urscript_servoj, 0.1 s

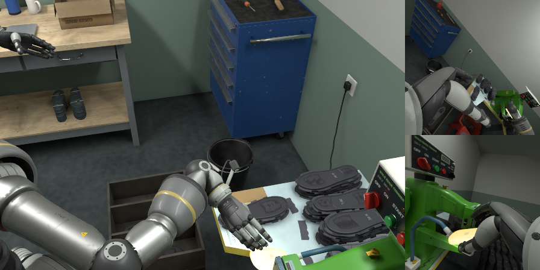R joints -29 85 30 100 -163 108 -42, 396 -700 1098, 19 -66 -73, -63 -65 43, 60, tips 13 3 105, 18 76 105, 3 76 105, -10 76 102, -24 77 90. L joints 72 48 -22 130 -89 70 -68, 445 59 1340, -14 -97 -20, -94 7 32, 81, tips 13 10 103, 18 -89 104, 3 -89 105, -11 -90 102, -24 -88 86. Torso joints 264. Camera -114 -870 1857, 63 41 -66, 54 -84 -1
servoj([-0.5003, 1.4909, 0.5210, 1.7461, -2.8373, 1.8833, -0.7273]) # right
rq_move(66) # right
set_thumb([0.013, 0.003, 0.105]) # right
set_index([0.018, 0.076, 0.105]) # right
set_middle([0.003, 0.076, 0.105]) # right
set_ring([-0.010, 0.076, 0.102]) # right
set_little([-0.024, 0.077, 0.090]) # right
servoj([1.2603, 0.8363, -0.3868, 2.2746, -1.5610, 1.2160, -1.1783]) # left
rq_move(0) # left
set_thumb([0.013, 0.010, 0.103]) # left
set_index([0.018, -0.089, 0.104]) # left
set_middle([0.003, -0.089, 0.105]) # left
set_ring([-0.011, -0.090, 0.102]) # left
set_little([-0.024, -0.088, 0.086]) # left
set_torso([0.264])

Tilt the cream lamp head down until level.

servoj([-0.5100, 1.5100, 0.4902, 1.7264, -2.8144, 1.8589, -0.6884]) # right
set_index([0.018, 0.076, 0.106]) # right
